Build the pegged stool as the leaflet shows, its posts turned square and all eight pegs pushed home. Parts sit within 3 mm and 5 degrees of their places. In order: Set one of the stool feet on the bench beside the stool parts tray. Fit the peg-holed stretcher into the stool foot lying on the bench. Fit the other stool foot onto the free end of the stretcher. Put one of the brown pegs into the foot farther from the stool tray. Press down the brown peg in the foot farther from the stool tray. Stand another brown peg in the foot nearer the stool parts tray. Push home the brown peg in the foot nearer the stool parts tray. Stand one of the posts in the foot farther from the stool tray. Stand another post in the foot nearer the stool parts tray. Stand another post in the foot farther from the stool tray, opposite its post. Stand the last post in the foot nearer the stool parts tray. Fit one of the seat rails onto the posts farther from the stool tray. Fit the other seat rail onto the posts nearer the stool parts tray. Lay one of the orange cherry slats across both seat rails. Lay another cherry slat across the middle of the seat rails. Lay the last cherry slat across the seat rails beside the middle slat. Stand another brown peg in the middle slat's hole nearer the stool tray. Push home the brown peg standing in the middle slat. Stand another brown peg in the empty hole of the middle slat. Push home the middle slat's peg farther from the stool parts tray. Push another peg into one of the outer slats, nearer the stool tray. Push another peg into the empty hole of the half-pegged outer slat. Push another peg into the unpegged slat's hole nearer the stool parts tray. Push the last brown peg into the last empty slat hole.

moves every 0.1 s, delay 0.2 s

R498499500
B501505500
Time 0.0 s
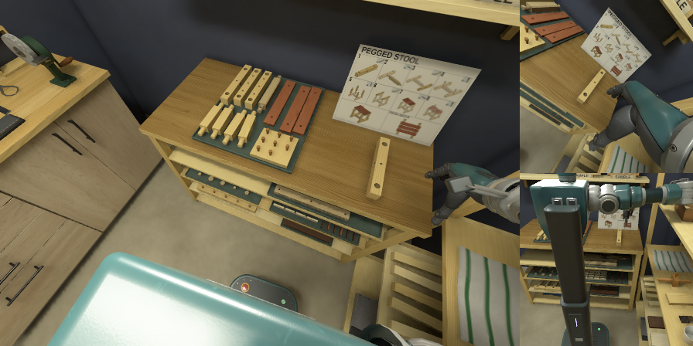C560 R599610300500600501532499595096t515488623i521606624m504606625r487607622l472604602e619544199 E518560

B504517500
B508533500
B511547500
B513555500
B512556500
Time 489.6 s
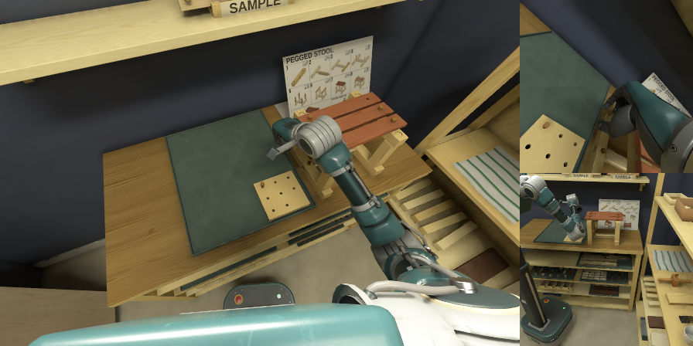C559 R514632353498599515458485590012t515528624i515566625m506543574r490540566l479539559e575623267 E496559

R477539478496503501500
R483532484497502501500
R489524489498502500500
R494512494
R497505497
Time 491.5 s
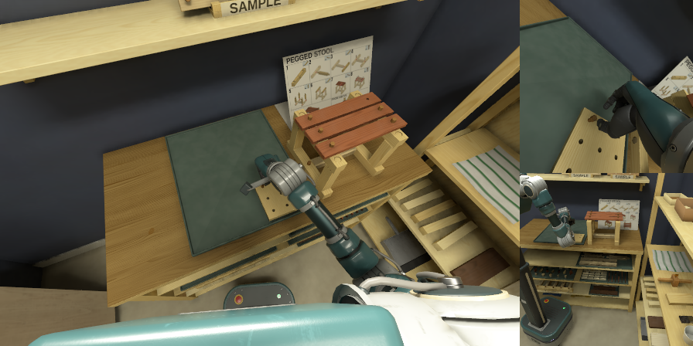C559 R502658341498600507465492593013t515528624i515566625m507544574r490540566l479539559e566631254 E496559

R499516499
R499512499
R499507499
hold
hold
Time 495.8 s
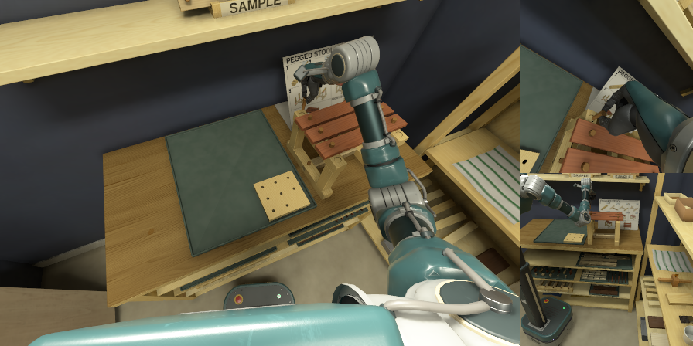C559 R538606383498599510475490596001t514535623i516557625m507545562r490542556l478542551e572608292 E496559

R556500516500503499500
R556501516500503499500
R556501516500504500500
R556501515500504500500
R555501515500503500500
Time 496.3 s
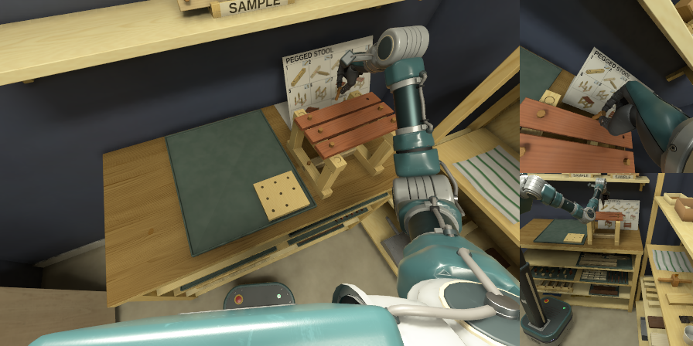C559 R566606392498600509479491597001t514535623i516557625m507545562r490542556l478542551e581600293 E496559

R554501514500503499500
R545503512500503499500t506530486r500501499
R532506508
R517506504
R506503501501501499500
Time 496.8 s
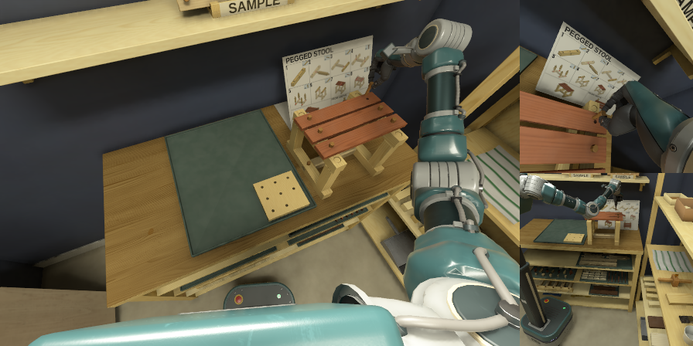C559 R591607400499600508485492598001t515535623i516557625m507545562r490543556l478542551e586591296 E496559

hold
hold
R499499498
hold
hold
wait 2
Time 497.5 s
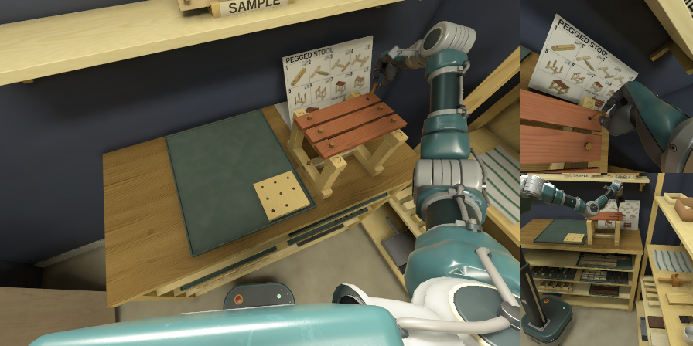C559 R595609401499600509485491599001t515535623i516557625m507545562r490543556l478542551e586590296 E496559

hold
R498498498
hold
hold
R498499498
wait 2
R498501499499500501500
R498504499
R498505499498500501500
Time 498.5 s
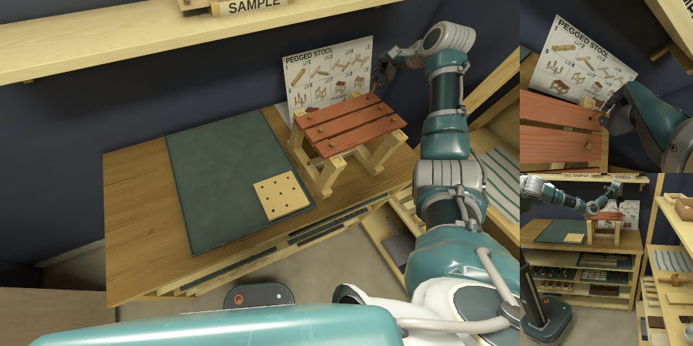C559 R594608401500600509485491599001t515535623i516557625m507545562r490543556l478542551e586590296 E496559

R498505499
hold
R498500499499500500500
R499499498
R499499498500500500500
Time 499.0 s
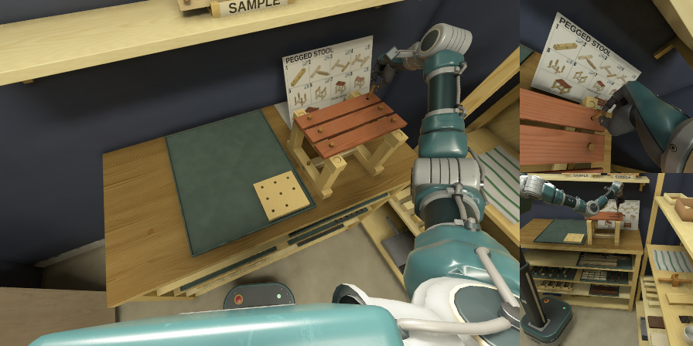C559 R594611401498600507485493599001t515535623i516557625m507545562r490543556l478542551e586590297 E496559

hold
hold
R499501499
R500503500499500500500
R499505500
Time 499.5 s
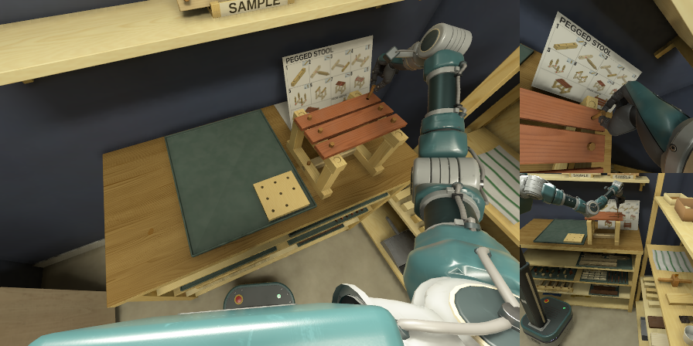C559 R594611401498600506485494599001t515535623i516557625m507545562r490543556l478542551e586590297 E496559

R499504499
R499505499
R499504499
hold
R498501499
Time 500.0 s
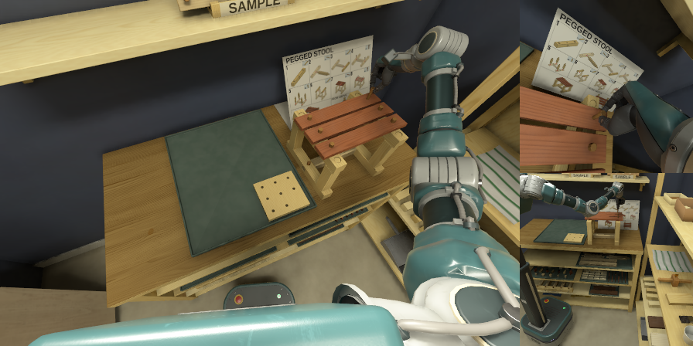C559 R594613401498600505485495599001t515535623i516557625m507545562r490543556l478542551e585590298 E496559

hold
hold
hold
R499498499
R499498500
R498498500
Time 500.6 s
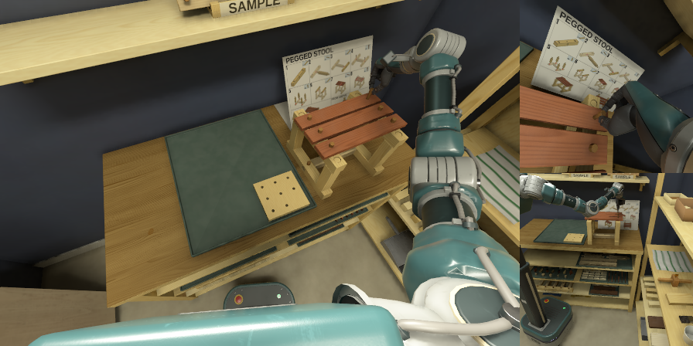C559 R594614402498600505485495599001t515535623i516557625m507545562r490543556l478542551e585590298 E496559

hold
hold
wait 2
R499501498
R499504498
R499506498
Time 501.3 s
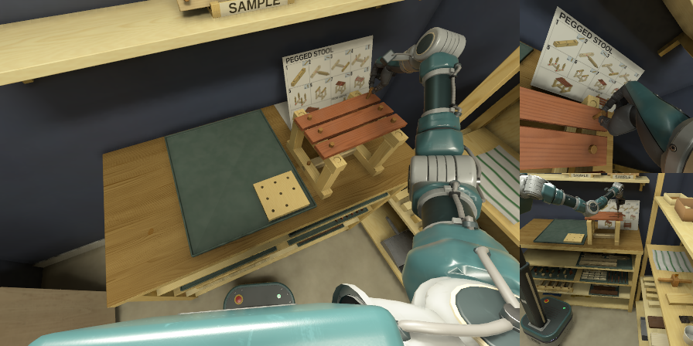C559 R594614402498600505485495599001t515535623i516557625m507545562r490543556l478542551e584589298 E496559

R499506499
R499505499
R499504499
R498503498
hold
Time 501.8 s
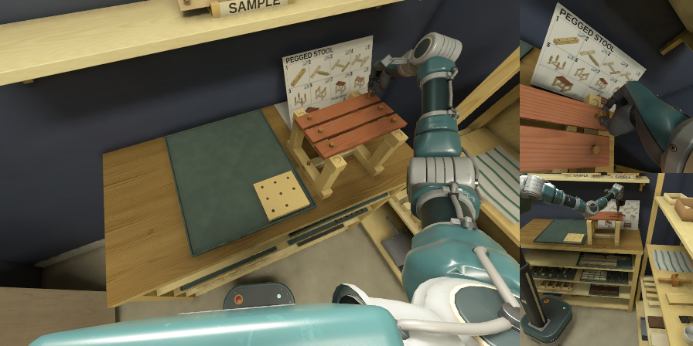C559 R594617402498600505485495599001t515535623i516557625m507545562r490543556l478542551e584590298 E496559

hold
hold
hold
R499501498
R499503498
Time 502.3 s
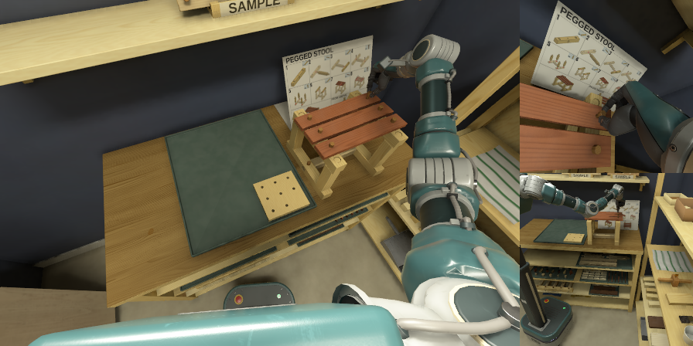C559 R594618402498600505485495599001t515535623i516557625m507545562r490543556l478542551e584591298 E496559

R499505499
R499505499
R499505499
R499506498
R498506498
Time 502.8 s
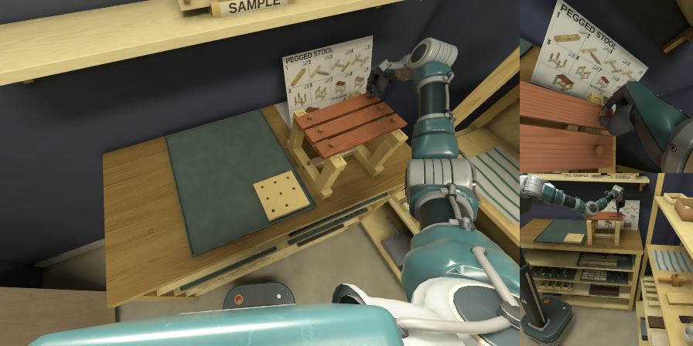C559 R594620402498600505485495599001t515535623i516557625m507545562r490543556l478542551e584591298 E496559

R498506498
hold
hold
R499502499
R499498499t503523491i504478490
Rt501508498i501492498
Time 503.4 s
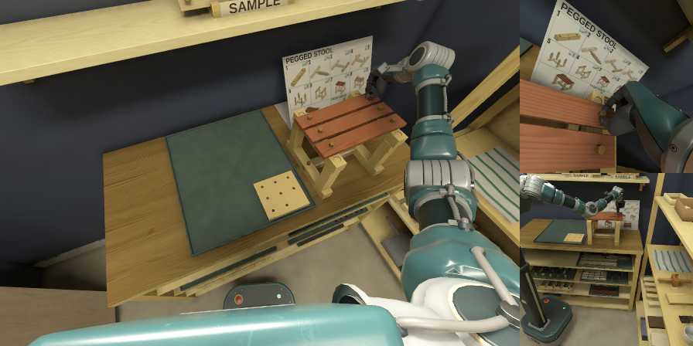C559 R594621403498600506486494599001t515535623i516557625m507545562r490543556l478542551e584592298 E496559

Rt500499500i500501500
Rt500499500i499501500
Rt500499499i499502499
Rt500498500i499502500
Ri500502500
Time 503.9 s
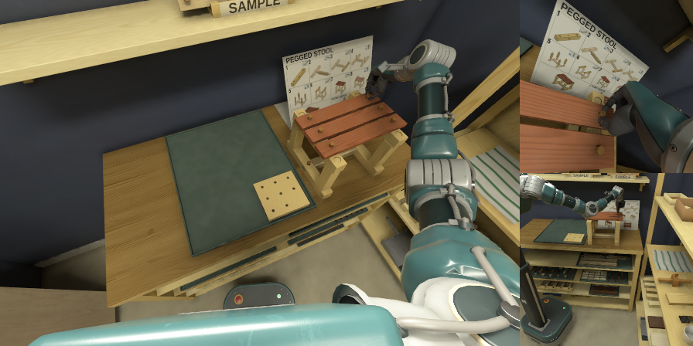C559 R594621403498600505485495599005t515533624i516559625m507545562r490543556l478542551e584592298 E496559

Rt501498500
R498496498i500502500m500500502r500499502l500499501
R498488498t500499500i499502500m500498507r500498506l501498505
R499477498t500497501i499505500m500499505r500499504l500499503
R498463496t500491501i500510500m499499508r500497504l501498505
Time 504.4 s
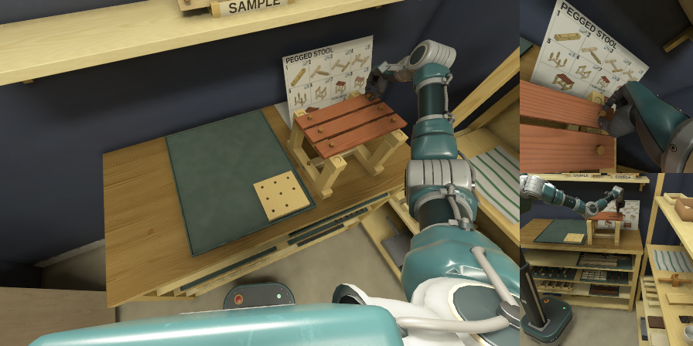C559 R594621402498600505485495599008t515530623i516561625m507545563r490543556l478542551e584592297 E496559

R496454492t500486501i500514501r500498504l500499504
R494451486t500483500i500517500m499500505l501499504
R494454483t500487500i500513500m500500502
R494463484500500501500t500492500m500500502r500500502
R495474488l500500501
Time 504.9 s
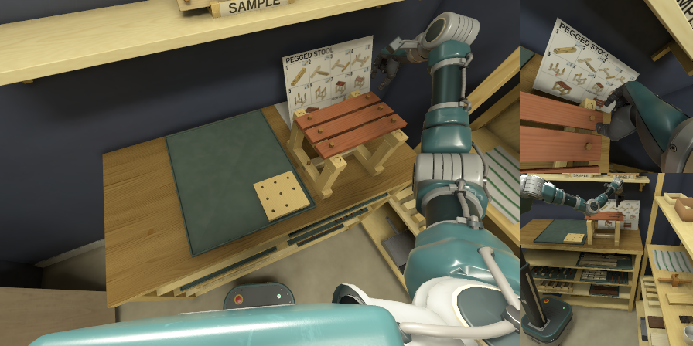C559 R593603400498600505485494599028t515517625i515577626m506543572r490539564l478539558e586587298 E496559

R496486493r500501501
Rr500501501
hold
hold
hold
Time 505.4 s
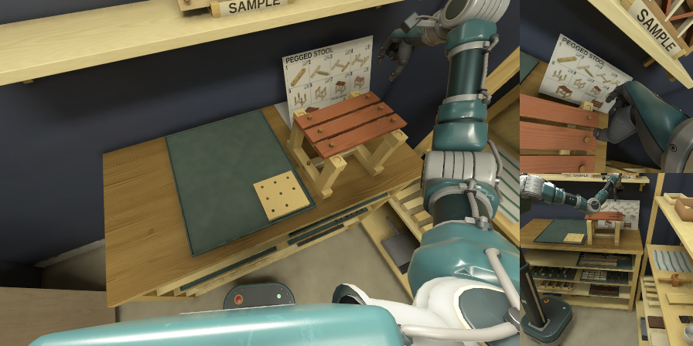C559 R592592395497600505486494599040t515509625i515584625m506543574r490540565l478539560e588585298 E496559

hold
hold
hold
hold
hold
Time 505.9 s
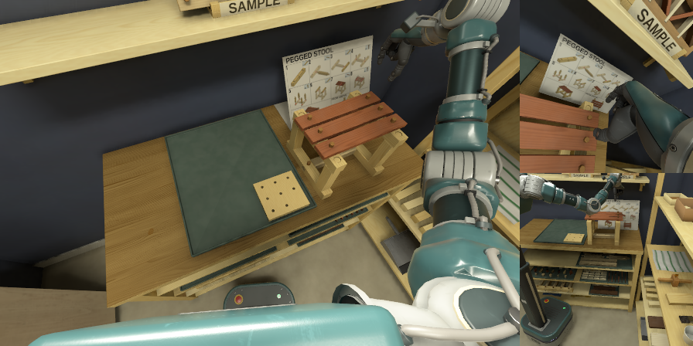C559 R592592395497600505486494599040t515509625i515584625m506543574r490540566l478539560e588585298 E496559

hold
hold
hold
hold
hold
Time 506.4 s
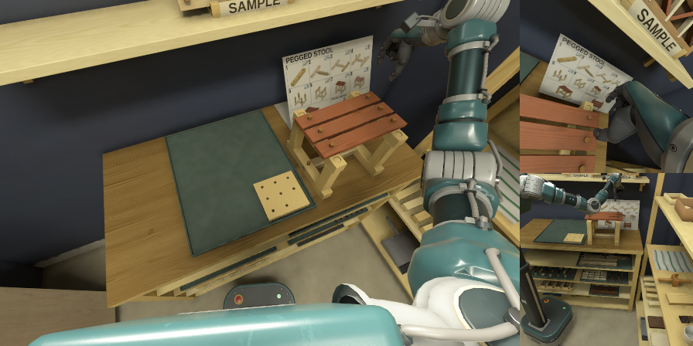C559 R592592395497600505485494599040t515509625i515584625m506543574r490540566l478539560e588585298 E496559

done
